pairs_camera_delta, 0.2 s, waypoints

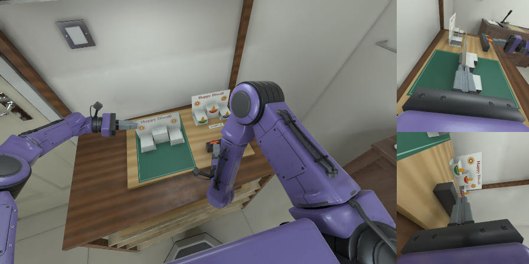R 78 68 689, 1 -69 73, -2 -73 -69, 1. L -286 -30 708, 90 0 43, 29 75 -60, 0. Base. Head -15 51. Camera 666, 0 -63 -78

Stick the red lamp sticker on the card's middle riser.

R: position x=-14 y=-24 z=-17 rotation rx=-2.5 ry=-10.0 rz=+10.6 grip=-1 | L: position x=+0 y=+0 z=+1 rotation rx=-0.1 ry=-0.1 rz=+0.0 grip=-1 | head pan=+0.1 tilt=+0.0
